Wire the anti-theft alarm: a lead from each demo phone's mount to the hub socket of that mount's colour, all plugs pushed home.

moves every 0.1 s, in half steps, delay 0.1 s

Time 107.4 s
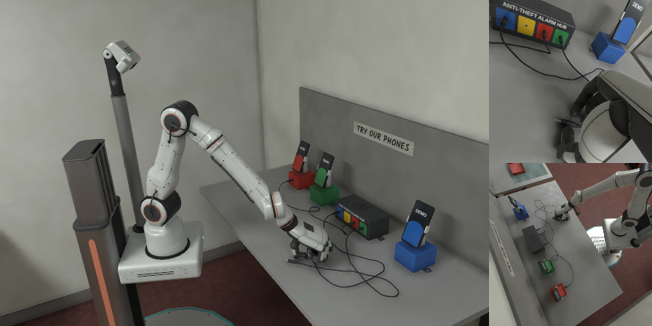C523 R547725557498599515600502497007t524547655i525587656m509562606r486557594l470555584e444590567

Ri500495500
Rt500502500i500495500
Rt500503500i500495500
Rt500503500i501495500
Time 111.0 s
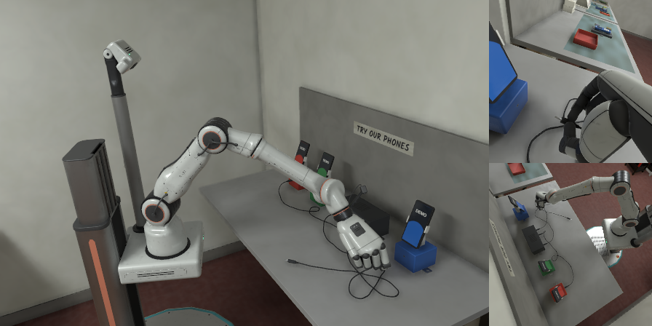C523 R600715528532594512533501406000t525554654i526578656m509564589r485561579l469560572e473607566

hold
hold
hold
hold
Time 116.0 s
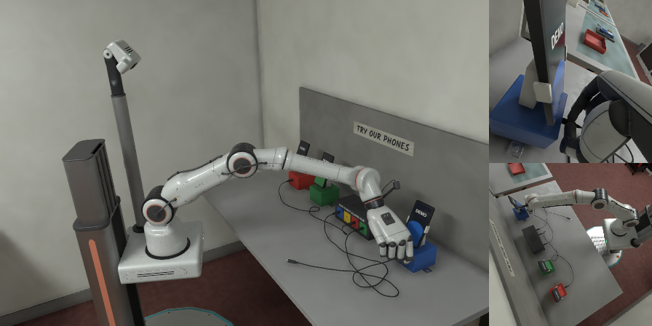C523 R618715536514599504530500404000t523554654i526578656m509564589r485561579l469560572e493632571

R513496510
R515496512
R517496512
hold
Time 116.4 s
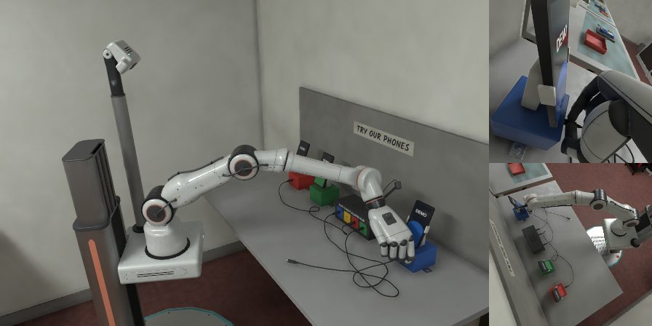C523 R619715536514599504529500404000t522554654i526578657m509564589r485561579l469560572e494634571

hold
hold
R505494509
R499494506
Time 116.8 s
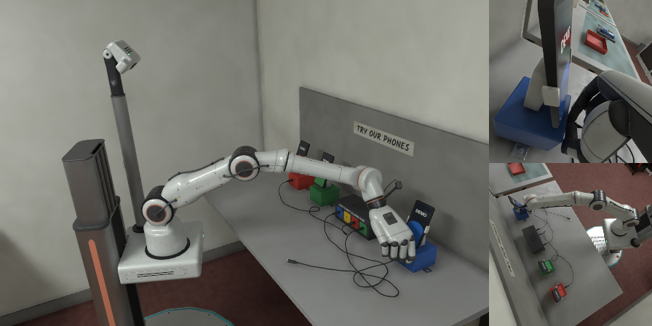C523 R619716536515599504529500404000t522554654i526578657m509564589r485561579l469560572e493634571

R496494503
R492494503
hold
hold
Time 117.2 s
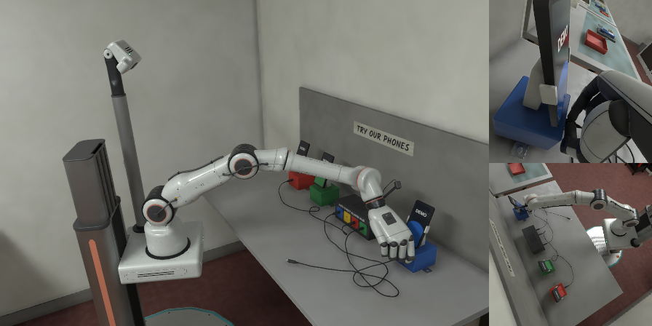C523 R619715537515599505530500404000t524554654i526579657m509564589r485561579l469560572e493632571

R497496504t502514492i503485491
R499496504t501505497i501495497
Rt500499500i500501500
R498496502t500499500i500501500
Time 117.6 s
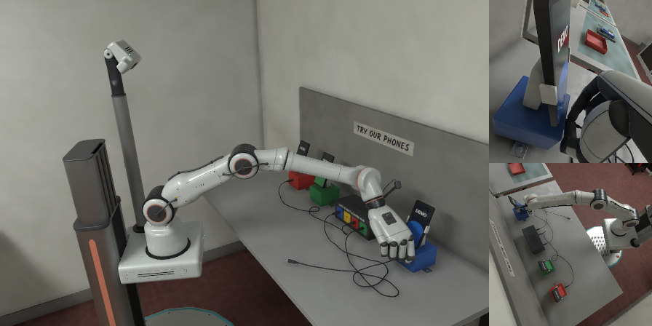C523 R619715537515599504530500404000t524554654i526580657m509564589r485561579l469560572e493632571

R494496501t500498500i500501500
R492498499t500497500i500501499
R490498497t500494500i499505499m500499502r500499502l500499502
R488496496t501492500i499510499m500499508l500500504
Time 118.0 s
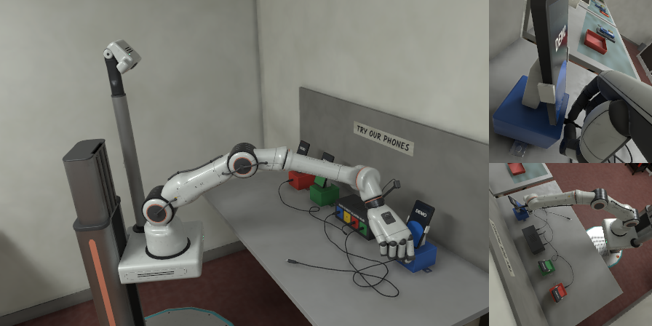C523 R618715537515599504530500405002t524550654i525583657m509564589r485561580l469560573e492631571

R484476498494500499500m500499508r500497508l500498505
R480458499484498500500i499503500m499500509r500498505l501497508
R469450502469496502500i500499500m499499508r501496506l501498505
R459460503455492502500m500499507r501498505
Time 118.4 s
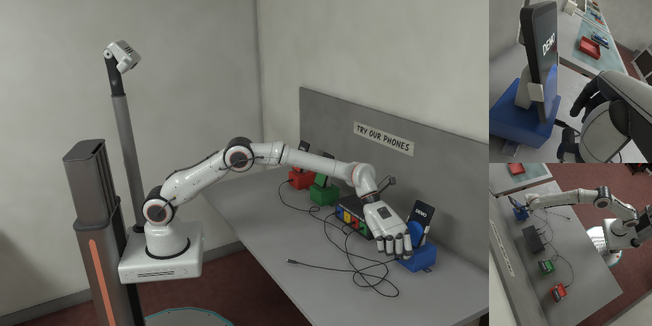C523 R613708536515599493531489406011t525544654i525591657m509562601r486557587l469556581e488624574

R459470505448488499500l501500502
R463480505450484499500m500500502r500500503l501500502
R465486505452480500500r499501502l500500502
R465490505454476498500r499501502l500499502
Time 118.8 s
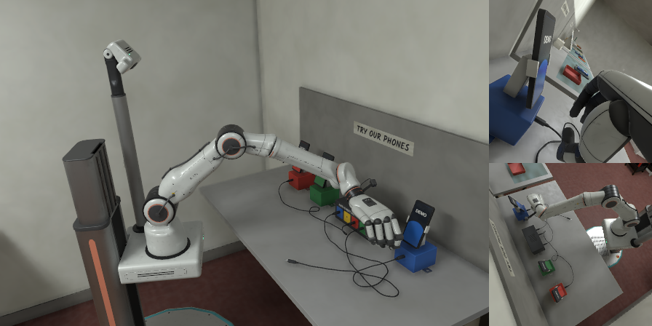C523 R605703535519590460541456420011t525544654i525590657m509562605r486556592l469557583e481615580

R463492505458472497500r500501502
R463494505462468495500l501499501
R461496505468466496500
R461500505474466495500
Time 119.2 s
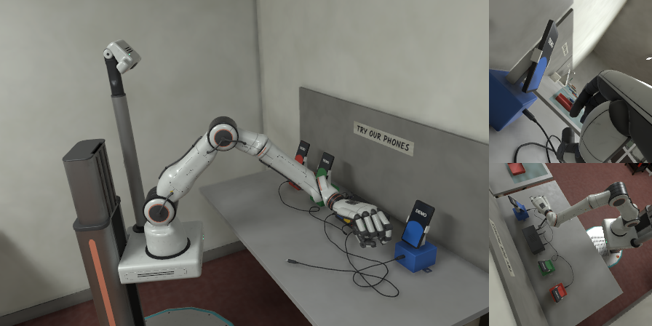C523 R598701535533574442555435448011t525544654i525590657m509561605r486557594l470555585e474608581

R459500505478464495500
R459500505482462496500
R457500504489462494500
R457504504495462495500
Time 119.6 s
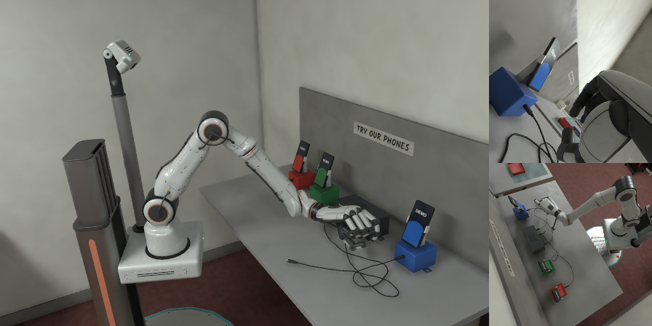C523 R590700537552565444563427474011t525544654i525590657m509561605r486557594l470555585e467602577

R457504504501462496500
R455504502503462496500
R455504502506464499500
R457506504508464499500
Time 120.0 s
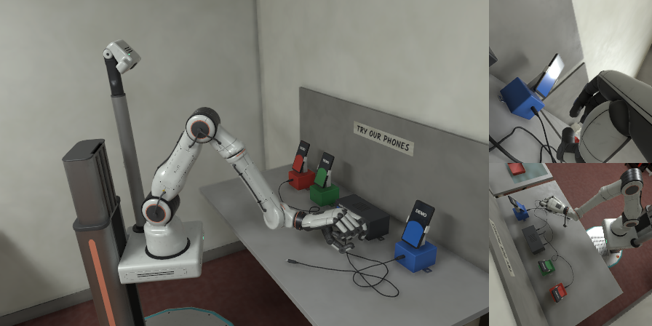C523 R582701539567563461566425492011t525544654i525590657m509561605r486557594l470555585e460597570

R457506504510464499500
R457506504514466502500
R457506504514466504500
R455506504515466506500
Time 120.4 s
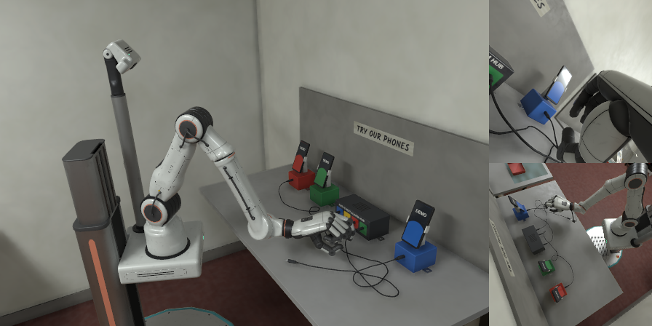C523 R573703541573566484567426503011t525544654i525590657m509561605r486557594l470555585e454595563

R457506502515466508500
R459506503513466508500
R461508503513464510500
R461508505510464513500
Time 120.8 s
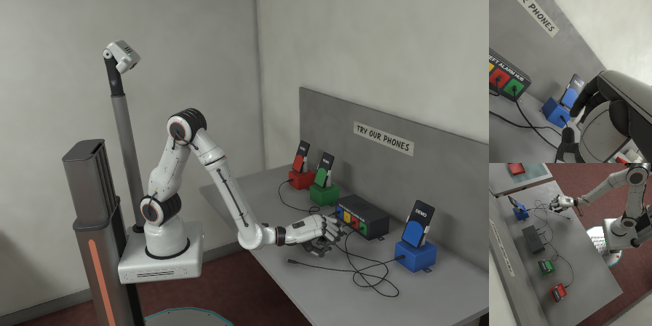C523 R564705544570571509569429514011t525544654i525590657m509561605r486557594l470555585e450595556

R461508503506462517500
R463508503504460519500
R465510504501460522500
R467510504495460524500
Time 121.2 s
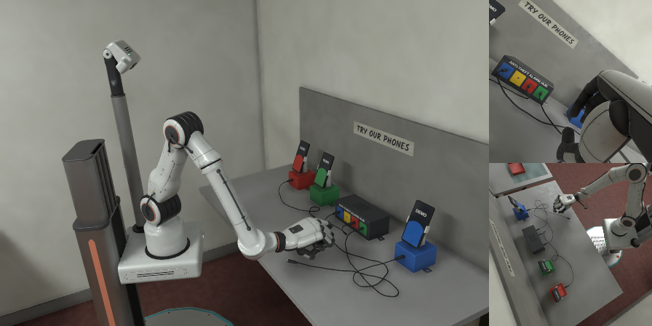C523 R555707547554579529572439533011t525544654i525590657m509561605r486557594l470555585e448595551

R469508504489458525500
R471508506484458528500
R473510507480458530500
R475510507478460531500
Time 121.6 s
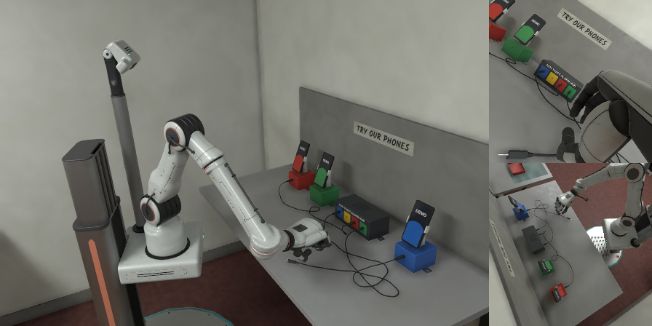C523 R548710548528591532567458561011t525544654i525590657m509561605r486557594l470555585e450597550

R475510507474462531500
R475512507472464531500
R475516509472468531500
R472520510472472529500
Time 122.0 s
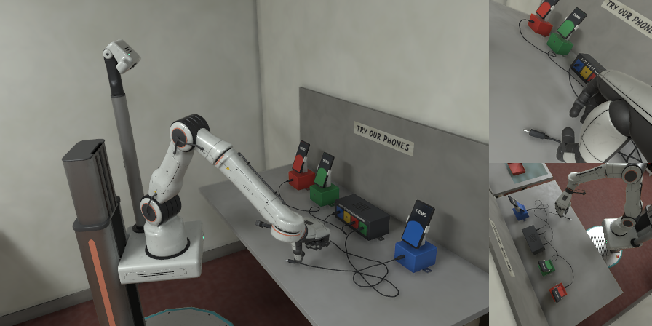C523 R541714549499599517555486583011t525544654i525590657m509561605r486557594l470555585e454598552

R474526511479478523500
R479526507486484516500
R487516504493492509500
hold
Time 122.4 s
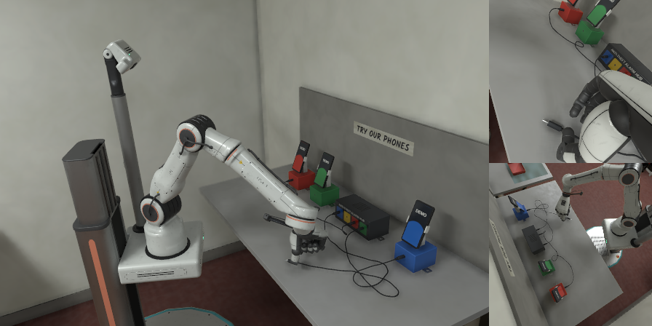C523 R536719550485599504545503589011t525544654i525590657m509561605r486557594l470555585e458599554

hold
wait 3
R498500502
hold
hold
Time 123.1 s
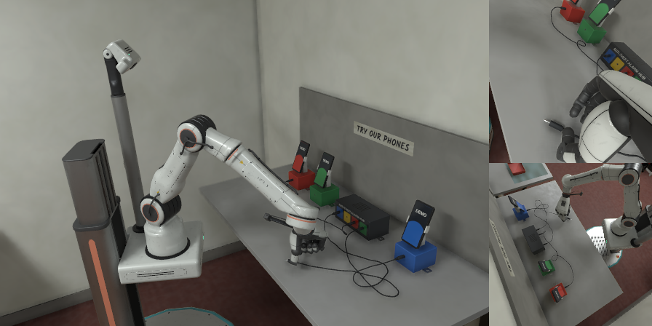C523 R536720550484599504545503589011t525544654i525590657m509561605r486557594l470555585e458599554

hold
R496498501
R492500501
R490502501
R488504500
R488504500
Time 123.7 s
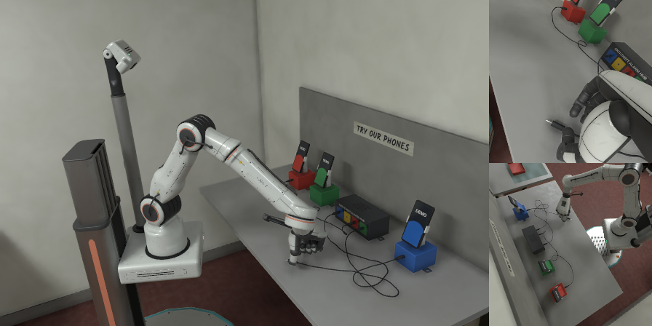C523 R534720550484599504545503589011t525544654i525590657m509561605r486557594l470555585e457599555

R490504499
R492506499
R492508501502500498500
R492508501
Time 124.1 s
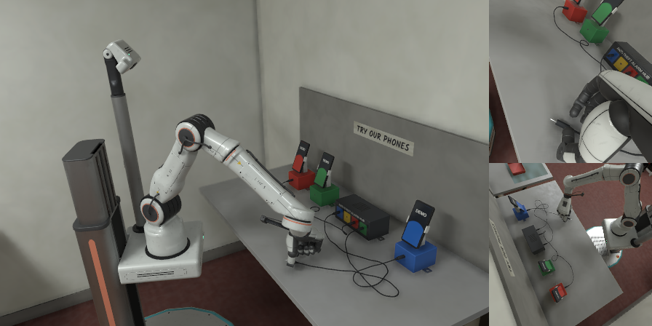C523 R533722550485599505545503589011t525544654i525590657m509561605r486557594l470555585e457599554

R496508499
R498510500
R498510500
R498510500
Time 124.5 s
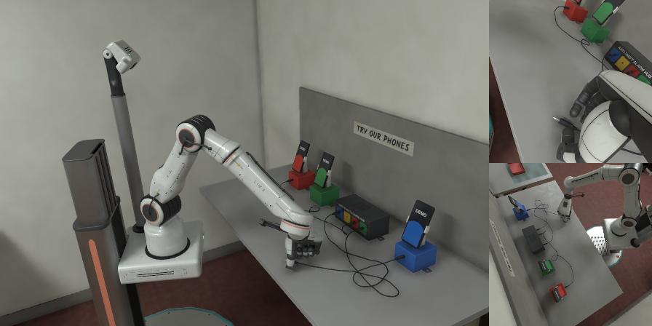C523 R532724550485599505545502589011t525544654i525590657m509561605r486557594l470555585e458599554

R498510502
R498510502
R498498500
hold
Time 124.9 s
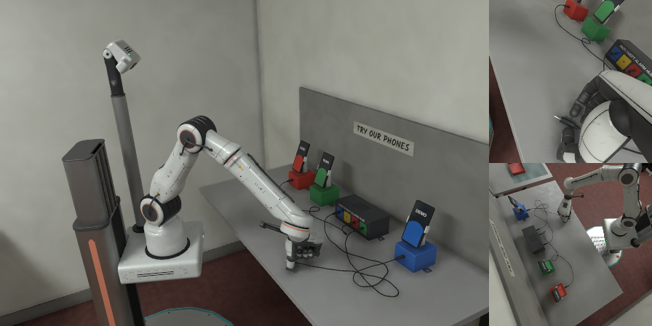C523 R532725550485599505545502589010t525544654i525589656m509561605r486557594l470555585e458600553

hold
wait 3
Rt499505500i500495500
R498498502t500505500
hold
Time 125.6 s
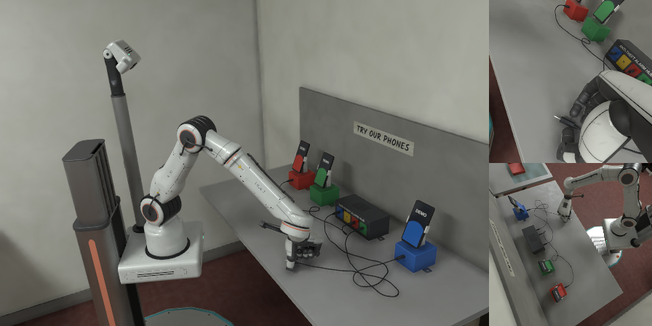C523 R532725550485599505545502589009t524545654i525589656m509561605r486557594l470555585e458600553

Rt500502500i500495500
Rt500502500i501495500
Ri501495500
Rt500503500i501495500
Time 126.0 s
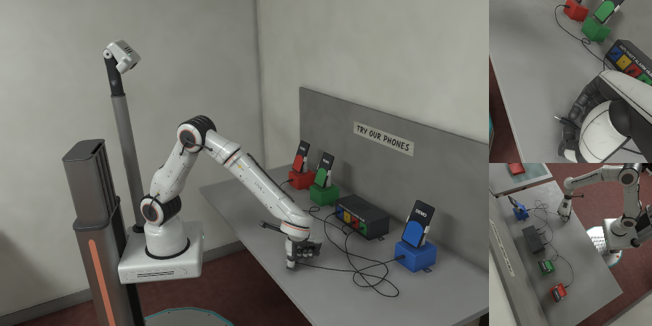C523 R532725550485599505545502589001t524550654i526582657m509561605r486557594l470555585e458600553

Rt500503500i500495500
Rt500499500i500498500
Rt501505497i501494496m500500499r500500498l500500499
Rt502514493i503487492m500500496r500500496l501500496
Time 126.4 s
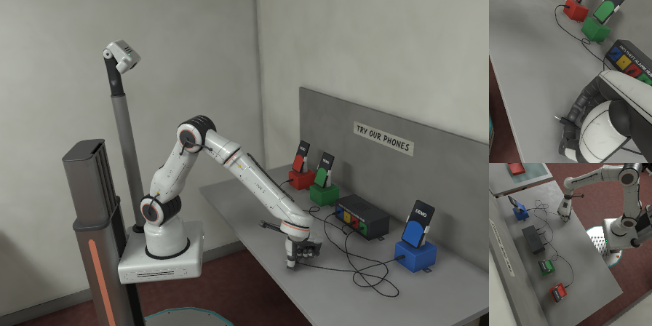C523 R532725550485599505545502589000t524550655i526579657m509561605r486557594l470555585e458599554

Rt503521489i504481488m500500495r500500496
Rm500500495r500500496l501501496
Rt502520490i503481489m500500495r500500496l501501496
R498500500m500500496r500500496
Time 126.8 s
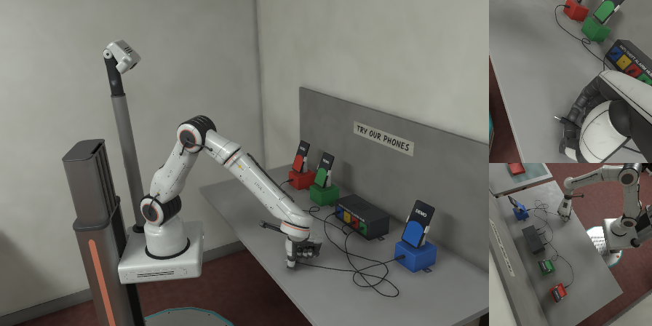C523 R532725550485599505545502589000t525553653i526578656m509562599r486557589l470556580e458600553

R498502500m500500496r499501496l500501497
Rm500500496r499501496l500501497
Rt503519490m500500496r499501496l500501497
Rm500501496r500501497l500501497
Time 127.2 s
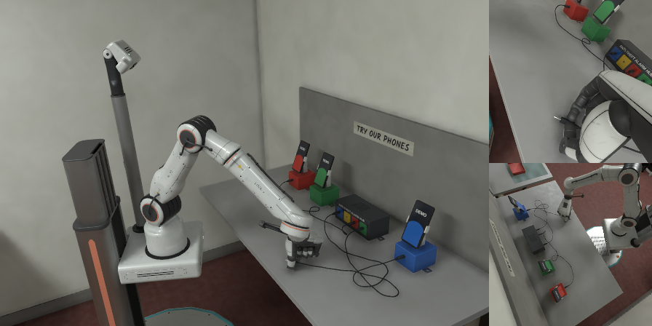C523 R532725550485599505545502589000t524553654i527578656m509562594r486557584l470557576e458600553

hold
Rm500502498r500502498l500501498
R497494504498504500500
R499474510499512496500
